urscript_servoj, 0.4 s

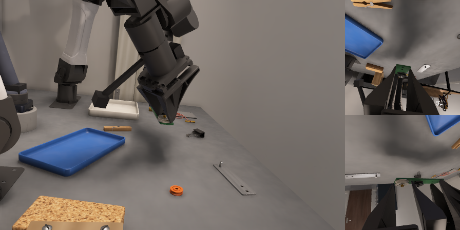R joints 33 -14 130 23 88 2, 332 -116 855, 53 38 -75, -53 85 5, 39. L joints 43 13 100 38 64 -34, 326 -20 859, 2 -62 -78, 100 9 -4, 29. Camera 240 -649 993, 19 95 -24, 98 -16 14
servoj([0.5726, -0.2512, 2.2701, 0.4077, 1.5396, 0.0428]) # right
rq_move(123) # right
servoj([0.7519, 0.2222, 1.7400, 0.6667, 1.1201, -0.5963]) # left
rq_move(157) # left

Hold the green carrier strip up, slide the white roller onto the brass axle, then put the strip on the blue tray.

servoj([0.5108, -0.3604, 2.2223, 0.5032, 1.5371, 0.0309]) # right
rq_move(173) # left
